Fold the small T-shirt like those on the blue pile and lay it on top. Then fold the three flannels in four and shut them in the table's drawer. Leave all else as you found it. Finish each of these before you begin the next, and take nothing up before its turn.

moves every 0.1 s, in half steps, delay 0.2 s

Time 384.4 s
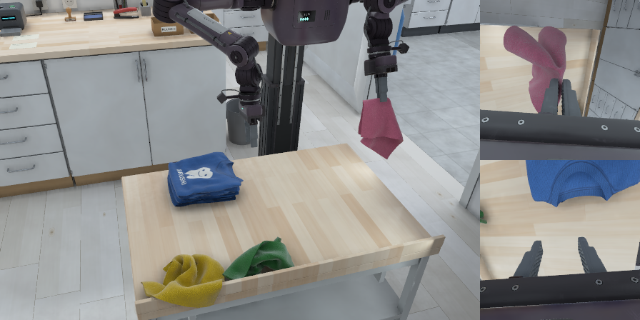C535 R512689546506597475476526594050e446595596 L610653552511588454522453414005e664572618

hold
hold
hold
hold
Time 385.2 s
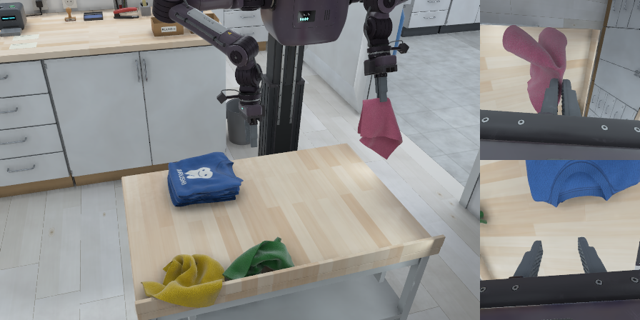C535 R512689546506597475476526594050e446595596 L610653552511588454522453414005e664572618

R505498504501500498490
R513496504501500496500
R522494504502500492500
R532494505504502487500
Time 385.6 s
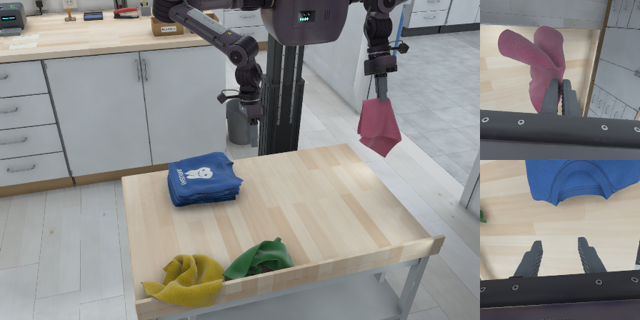C535 R513689546508597476477526594050e447595596 L610653552511588454522453414005e664572618

R541492508505502483500
R548490508506502479500
R556488508507500475500
R562486510508502473500
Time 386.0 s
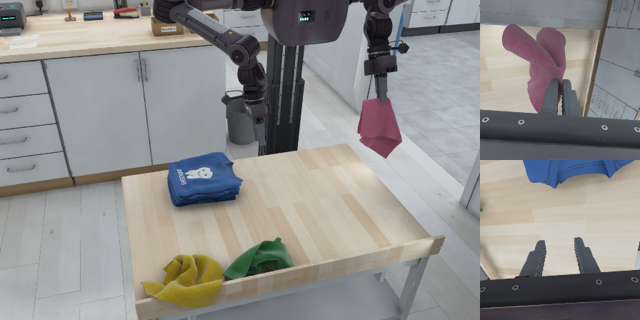C535 R520688547517596479480525595040e447595596 L610653552511588454522453414005e664572618

R567486512509502471500
R572484511509502469500
R576482510509502469500
R578482511510502467500e511502484
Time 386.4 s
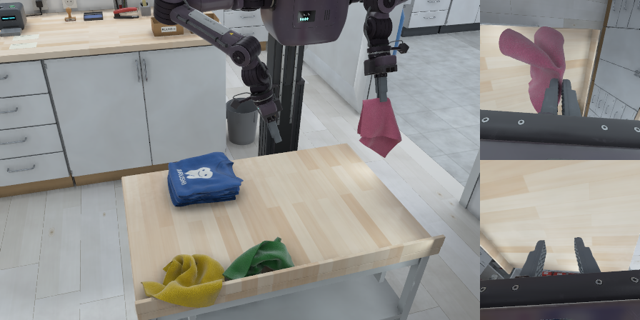C535 R534685548537592484487522597040e447596595 L610653552511588454522453414005e664572618

R578482513510502466500e512504483
R578480511510502466500e514510481
R578480511510502466500e515516484
R576480510510502466500e519516479
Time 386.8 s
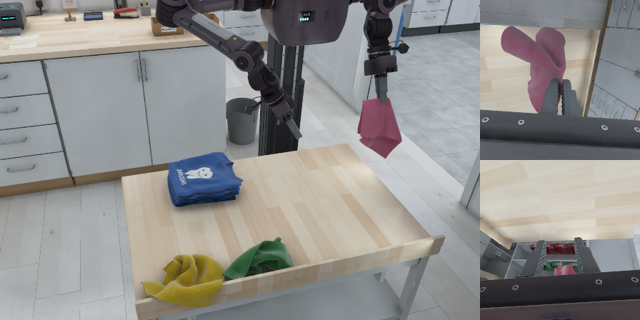C535 R551682550558581490493517598040e449597592 L610653552511588454522453414005e664572618

R576480512510502466500
R572482511510504467500
R566482509509504471500
R560482508506502473500
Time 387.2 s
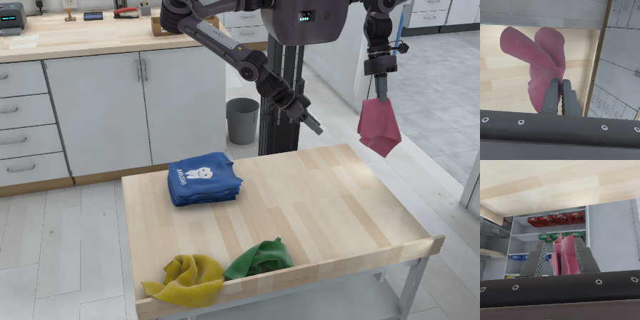C535 R569677552578562495499509600040e454601588 L610653552511588454522453414005e664572618

R554484508506502475500
R550486509507502477500
R542488506506502481500
R531490507505500485500
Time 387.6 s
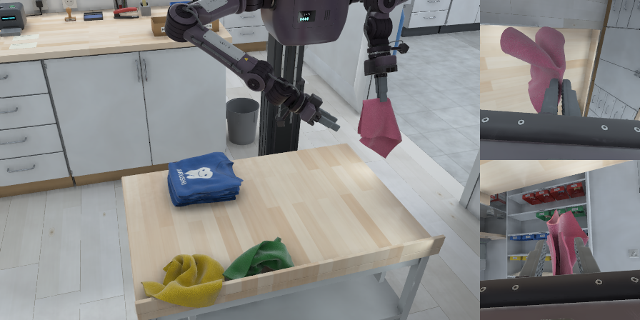C535 R580674553588548497501504600040e457605585 L610653552511588454522453414005e664572618

R522492504503500490500
R514494502502502494500e511502491
R507496504
hold
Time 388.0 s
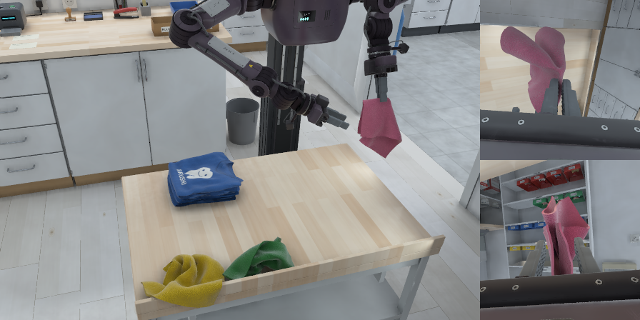C535 R587673553592539498502500600040e460609583 L610653552511588454522453414005e664572618

hold
hold
hold
hold
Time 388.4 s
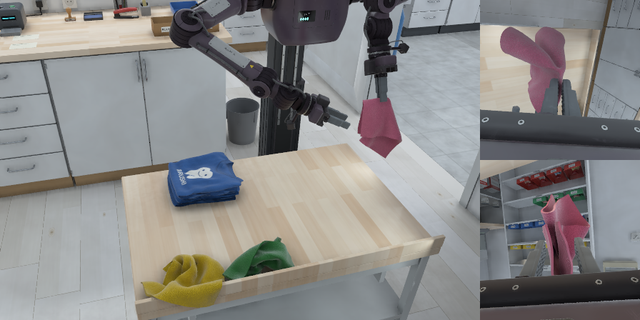C535 R587673554592539498503500600040e461609582 L610653552511588454522453414005e664572618

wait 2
R505500504498500499492
R510502507
R516506509
R520508510
R522508511
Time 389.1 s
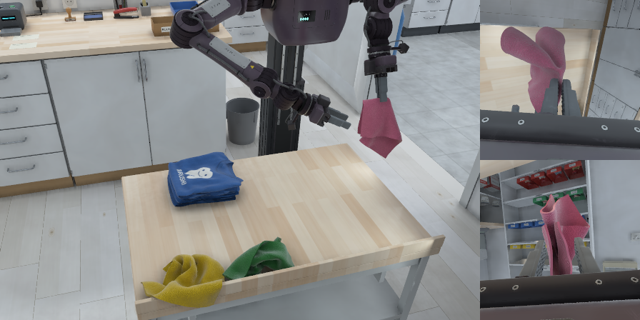C535 R588673554592538497503501600040e461609582 L610653552511588454522453414005e664572618

R522510509
R523510507
R523508507
R525508506
